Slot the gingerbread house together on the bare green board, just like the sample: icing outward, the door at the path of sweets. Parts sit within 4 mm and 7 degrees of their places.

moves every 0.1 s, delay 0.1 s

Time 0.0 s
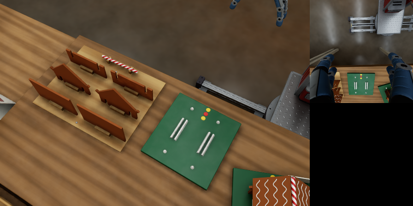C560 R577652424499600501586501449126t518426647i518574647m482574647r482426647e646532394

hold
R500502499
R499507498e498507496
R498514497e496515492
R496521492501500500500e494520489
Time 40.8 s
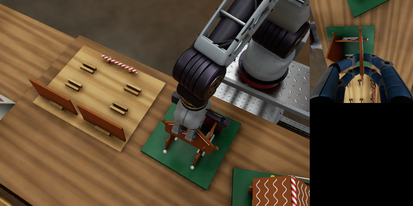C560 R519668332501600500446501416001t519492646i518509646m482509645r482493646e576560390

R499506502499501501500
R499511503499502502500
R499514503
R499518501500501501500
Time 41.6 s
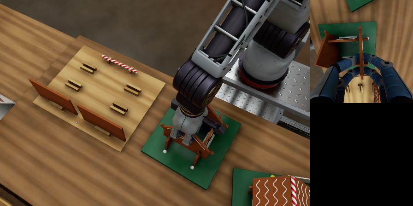C560 R518682334499600500444499417001t519492646i518509646m482509645r482493646e571561386

R500516500
R500517500
R500516500
R500512500
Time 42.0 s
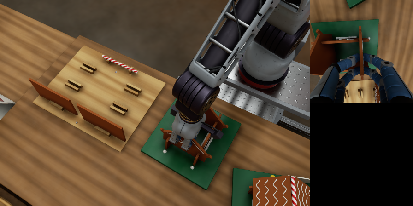C560 R518689333499600500444499417001t519492646i518509646m482509645r482493646e568563383

R500507500
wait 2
R500503500t500511495i500483492m500484492r500515493
R500504500t499500500i500499500m500499500r500501500
Rt500499500i500501500m500501500r500499500
hold
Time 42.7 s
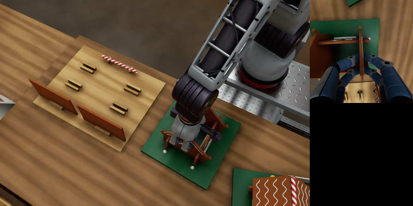C560 R518690333499600499444499417003t518491646i518510646m482510646r482491646e567563382

Rt500500499
Rt500499500i500500499m500501500r500499500
R500499500t500495500i500505500m500504500r500495500
R500497500t500490500i500510500m500510500r500489500
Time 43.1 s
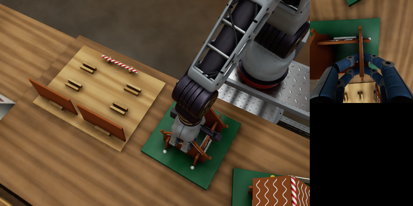C560 R518691333499600500444499417005t518489646i518511646m482512646r482490646e567564382

R500489500t500491500i500510500
R500479500i500506500m500505500
R498466501
R492457502
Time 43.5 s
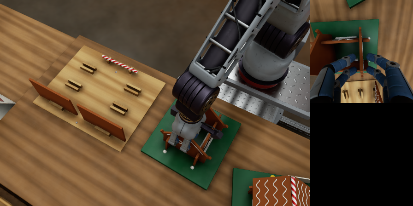C560 R518686333499600500444499417025t518480646i518520646m482520646r482480646e569562384

R477461506
R462473511500499499500
R452492514
R447507515500498500500
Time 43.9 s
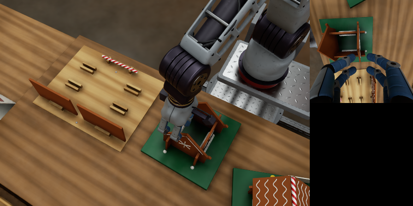C560 R506670337499600499445499417026t518479646i518521646m482520646r482479646e568562389

R444515515
R444515516501499500500
R444517516501499500500
R445517516500498501500
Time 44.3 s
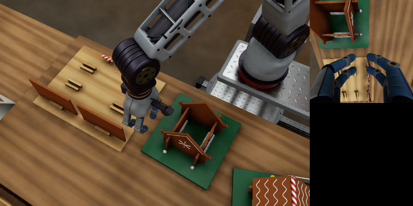C560 R482676345501600500447500415026t518479646i518521646m482520646r482479646e551569385

R445516516
R448515515500499501500
R458513512
R472509508500499501500
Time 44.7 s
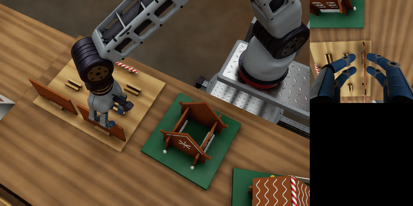C560 R459682352500600500448500414026t518479646i518521646m482520646r482479646e535578384

R486504504
hold
R500500500
hold
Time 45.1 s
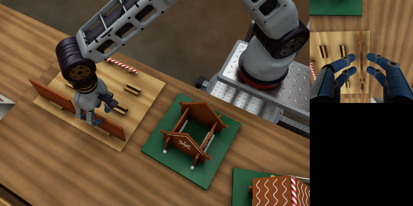C560 R453684353500600500449500414026t518479646i518521646m482520646r482479646e532580384

Ri500499500r500501500
R500504500t500504500i500496500m500497500r500504500
R499509500
R499516501i500496500m500497500r500504500
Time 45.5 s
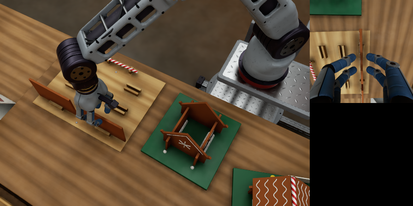C560 R453686354500600500449500414020t518482646i518518646m482519646r482482646e531581384

R499519501t500504500i500496500m500497500r500504500
R499517501i500496500m500497500r500504500
R499512501t500503500i500496500m500497500r500504500
Rt500504500i500496500m500497500r500505500
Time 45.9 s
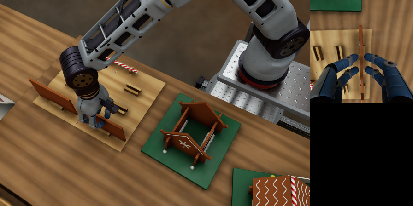C560 R453693354500600500449500414011t518486646i518514646m482515646r482486646e529583383

R500501500i500496500m500497500r500505500
Rt500504500i500496500m500497500r500505500
Rt500504501i500496500m500497501r500505500
Ri500501500m500497501r500499500
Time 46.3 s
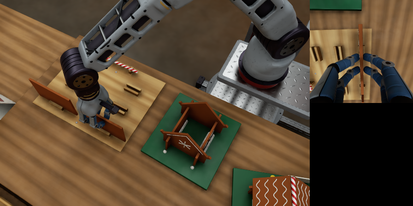C560 R453693354500600500449499414004t518490647i518511647m482512646r482491647e529583383

Rt500499500m500496500
Rt500505498i500491497m500493497r500509497
Rt500514493i500479491m500482491r500521490
Rt500522488i500470483m500473484r500531483
Rt500522487i500468481m500470482r500531481
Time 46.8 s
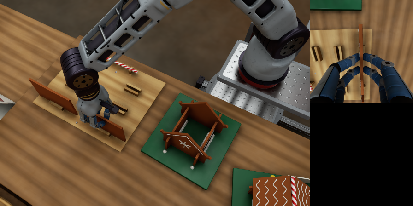C560 R453693354500600500449500414001t518492646i518509646m482510646r482492646e529583383

Ri500469481
R500500500t500521488
R500498500
R500490500
R500480500
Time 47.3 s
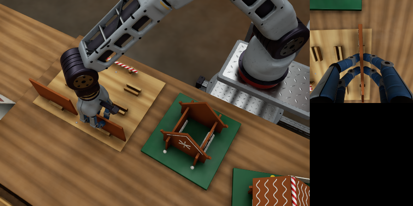C560 R453693354500600500449500414001t518493646i518509646m482510646r482493646e529583384

R503466499500502499500
R507455499499505498500
R516451498498510495500
R526455498497516492500
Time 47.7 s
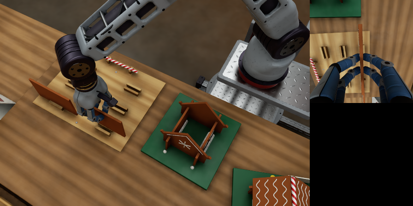C560 R455676354502600498444500417001t518493646i518509646m482510646r482493646e536577386

R537464496496522489500
R545473496496527487500
R548481495497529485500
R549485495498530483500
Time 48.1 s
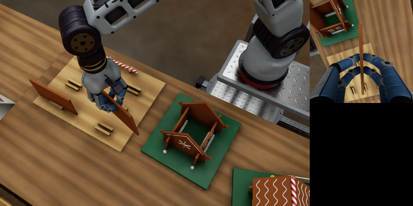C560 R473662351516598489419506441001t518493646i518509646m482510646r482493646e547569391

R550487495499530482500
R550487495501529481500
R550487495502528480500
R550488495503527479500
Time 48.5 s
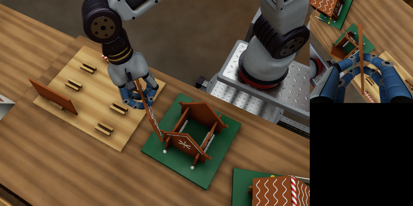C560 R492657349531593479407526476001t518493646i518509646m482510646r482493646e554565394

R550488496504526479500
R549491495506525478500
R548501495507524478500
R544514495507522479500
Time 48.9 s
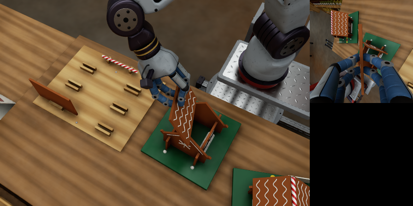C560 R517651345549580467420557518001t518493646i518509646m482510646r482493646e566561398

R533527497505515484500
R520538499503509490500
R510542500502504495500
R504540500501502498500
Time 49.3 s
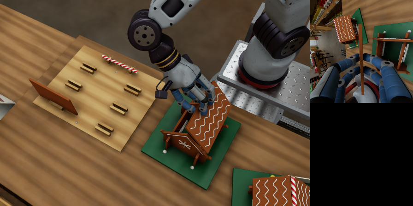C560 R530664344558572461439570537001t518493646i518509646m482510646r482493646e561562396

R500532500
R499521500500500500500
R500511500
hold
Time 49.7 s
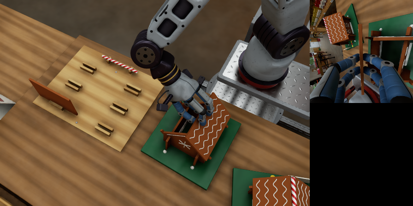C560 R530676344558571460440570537001t518493646i518509646m482510646r482493646e555565393

hold
hold
R499503501501500500500
R499507501501500499500
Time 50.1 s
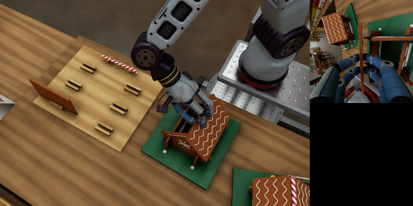C560 R530677344558571461440570538001t518493646i518509646m482510646r482493646e554565393

R498510501501500498500
R497511501501501498500
R498508501
R499505501
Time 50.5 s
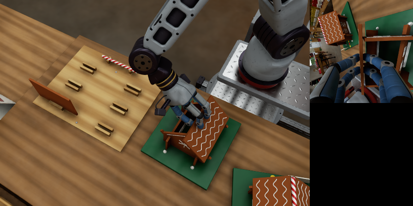C560 R529682344560570461442571539001t518493646i518509646m482510646r482493646e550568392

hold
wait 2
R500501500t500511495i500483492m500484492r500516492
Rt500499500i500499500m500499500r500501500
R500501500i500501500m500501500r500499500
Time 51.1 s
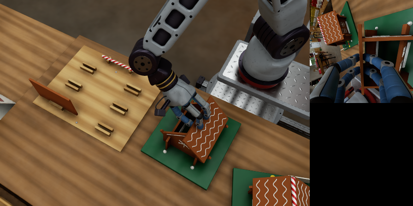C560 R529682344559570461441571539002t518491647i518509646m482510646r482492647e550568391

hold
Rt500500499i500501499m500501499r500500499
hold
Rt500496500i500505500m500505500r500496500
R499499500t500491500i500508501m500508501r500490500
R497496502t500490500i500509501m500509501r500489500
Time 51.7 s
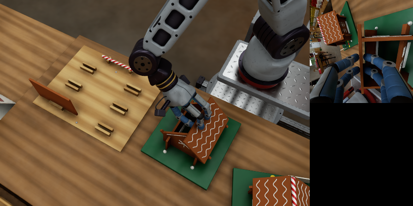C560 R529682344559570461442571539014t518485646i518515646m482516646r482486647e550568391

R493491505t500494500m500505500r500493500
R488482507501500500500i500503500
R483475509502501500500
R468482511508507501500
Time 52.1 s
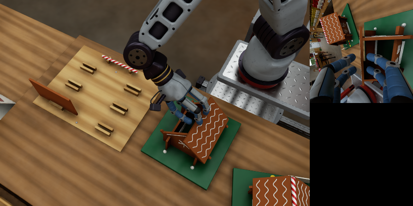C560 R524675347559571462442570541025t518479646i518521647m482521646r482479647e552566394

R452494513515513502500
R444500514518516502500
R443502514518517502500
R443503514517518503500
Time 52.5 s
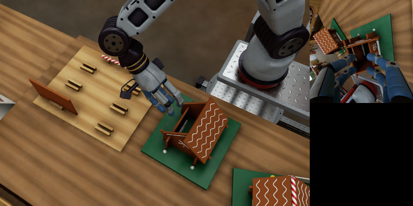C560 R501674354549581468453556568026t518479646i518521647m482521646r482479647e544570395

R443503514516518504500
R443503514516519504500
R443504514515519504500
R443504514514520505500
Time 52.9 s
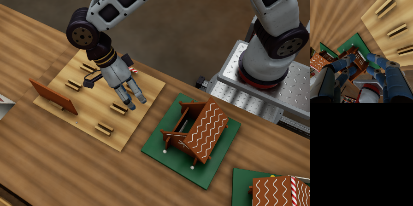C560 R479675360539589475470538588026t518479646i518521647m482521646r482479647e537574395

R443504514514520506500
R444503514513520506500
R443504514512521507500
R443504514512521507500
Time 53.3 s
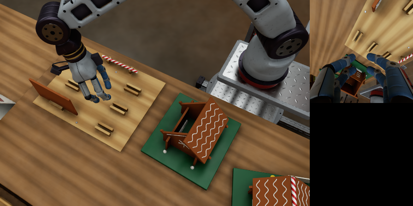C560 R450676368524596485501516599026t518479646i518521647m482521646r482479647e523585395

R443504513511521508500
R443504514510522508500
R443504514509522509500
R444507513508521509500
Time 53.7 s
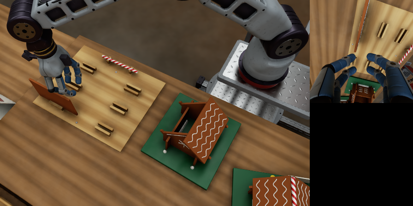C560 R425678375510599494532503595026t518479646i518521647m482521646r482479647e510599394

R449508512507520509500
R466514508504513506500
R485516503502506503500
R495511501
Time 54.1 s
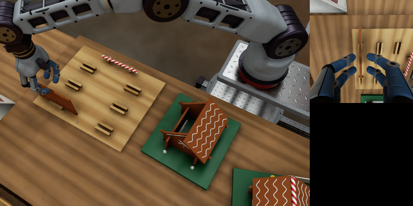C560 R410682380501600500551500586026t518479646i518521647m482521646r482479647e502612394

R499504499500500501500
hold
hold
R500504500t500501500i500498500m500499500r500502500
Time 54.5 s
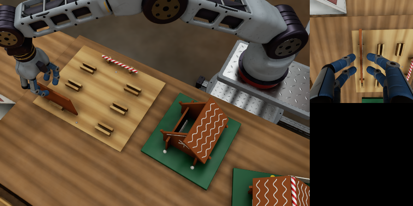C560 R410683379500600500551500586026t518479646i518521647m482521646r482479647e502612394

R501509500t500504500i500495500m500496500r500505500
R502516499t500504500i500495500r500505500
R502519498t500504500i500494500m500496500r500505500
R501517499t500504500i500494500m500496500r500505500
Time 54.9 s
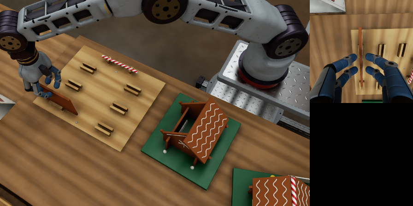C560 R410690379500600500551500586016t518483646i518516647m482517646r482484647e502613394

R501512500t500504500i500494500m500496500r500505500
R501506500t500504500i500494500m500496500r500505500
Rt500504500i500494500m500496500r500505500
Rt500504500i500494499m500496500r500506499
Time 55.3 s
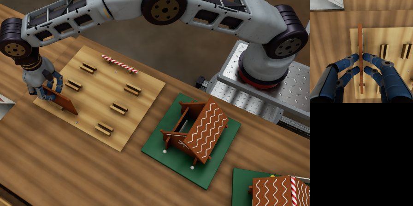C560 R410693379500600500551500586005t518488646i518510647m482512646r482489647e502613394

Rt500505500i500499499m500496500r500500499
Rt500499500m500495500
Rt500504498i500490496m500494498r500509497
Rt500513493i500478489m500483491r500521490
Rt500522488i500469482m500473483r500531482
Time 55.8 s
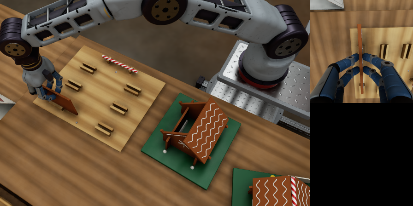C560 R411693379500600500551500586003t518489647i518508647m482509647r482490647e502613394

Rt500523488i500468481m500471482r500532481
Rt500522488
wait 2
R500491500
R502482499500499500500
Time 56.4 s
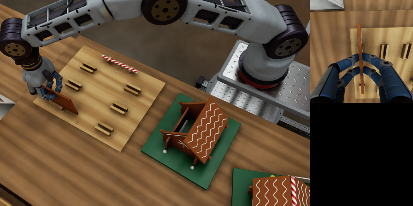C560 R411693379500600500551500586001t518491646i518508646m482509646r482492646e502612394

R513473497501495502500
R527470493502489503500
R541476490503483503500
R550490488504479503500
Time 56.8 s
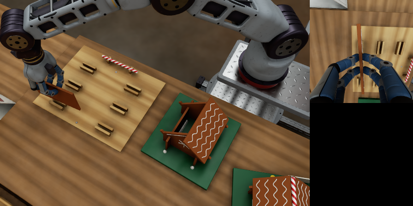C560 R419681377497600502540500591001t518491646i518508646m482509646r482492646e513596392

R555494488504478504500
R556494488504478504500
R556494487505478503500
R555494487506478503500
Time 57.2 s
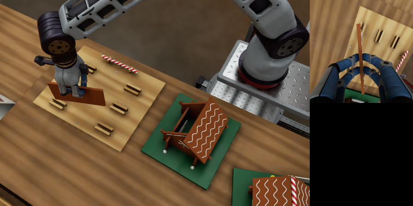C560 R439679372490599506513496599001t518491646i518507646m482509646r482492646e529581391

R555494488506478502500
R555494488507478502500
R555495487507478502500
R555494487507478502500
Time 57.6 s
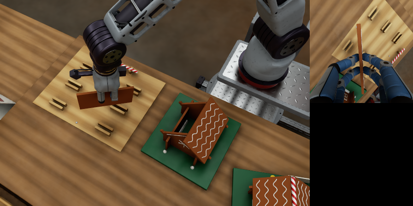C560 R463677366483598511479486597001t518491646i518507646m482509646r482492646e549568390

R554494488508479501500
R554494487508479501500
R555495487508479501500
R555495488509479500500
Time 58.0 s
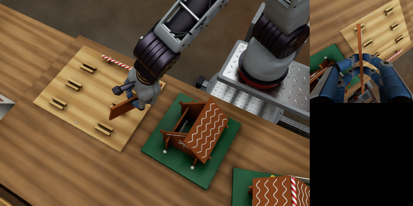C560 R490674359474595516447472580001t518491646i518507646m482509646r482492646e572560393

R554495488510479500500
R552495488509480500500
R541496490507485500500m500471481r500530482
R527497494505490499500
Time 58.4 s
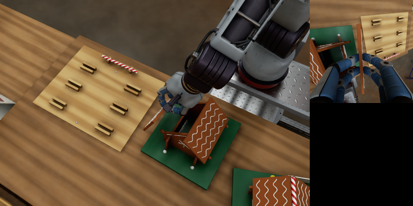C560 R513672354468592520426462555001t518491646i518507646m482509646r482492646e584557397

R513499497
R503500499501499499500
hold
hold
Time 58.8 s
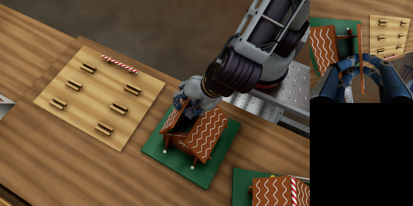C560 R518672353467592522422461549001t518491646i518507646m482508646r482492646e585557397

R500501500
R501504499499501501500
R501508498499502502500
R502511498499502502500
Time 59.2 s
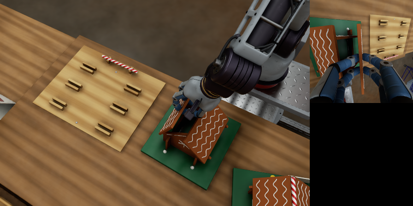C560 R518673352467592521423460550001t518491646i518507646m482508646r482492646e584557396

R502510498
R502507498
R501504499500500501500
R501502500
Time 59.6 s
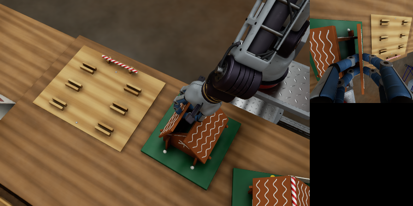C560 R518677351466591521424460551001t518491646i518507646m482508646r482492646e583558394

R501501500
hold
hold
Rt500517491i500476487m500477487r500523488
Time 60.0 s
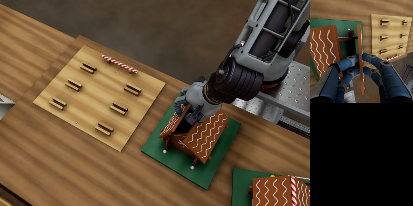C560 R519677351465591521425459551001t518491646i518508647m482509646r482492646e583558394

Rt500506498i500491497m500492497r500508497
Rt500499500i500500501m500500501r500500501
Ri500501500m500501500r500499500
Rt500500499
Rt500500499i500500499m500500499r500500499
Rt500498499i500502499m500502499r500498499
Rt500494500i500508499m500506499r500493499
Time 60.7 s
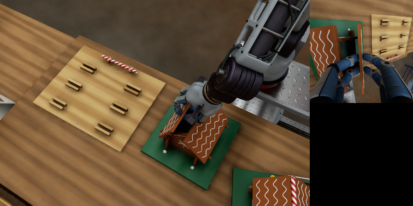C560 R519677351465591521425459552006t518488646i518510647m482511646r482489647e583558394

Rt500494500m500506500
Rt500496501i500505500m500504501r500496500
Rr500499501
R501499499
